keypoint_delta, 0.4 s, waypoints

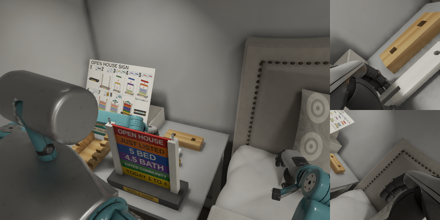R 311 577 504, 5 93 37, 13 -37 92, 49, tips 15 15 124, 24 78 125, 7 78 126. L -111 857 980, 1 100 0, -42 0 -91, 29, tips 15 -25 124, 24 -68 125, 6 -68 125. Base. Camera 1613, -3 55 83, 100 6 0

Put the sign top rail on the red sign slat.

R500500500499501495500497503i500500500m500500500 L495360459506499512494499485t502479494i499510498m499511496 B500500500
